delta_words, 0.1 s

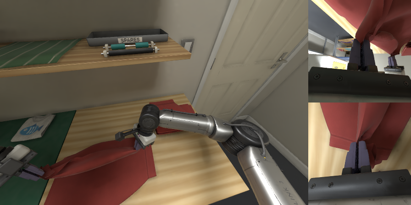R -67 464 192, -30 93 -22, -61 0 79, 3. L -392 411 74, 48 86 -18, 35 0 93, 4. Base. Head 0 45. Camera 606, 0 71 71, 100 0 0

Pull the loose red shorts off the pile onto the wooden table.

R right 4 down 7 near 16 ccw 6 tipright 1 open 2 L right 3 down 10 near 27 cw 8 open 2
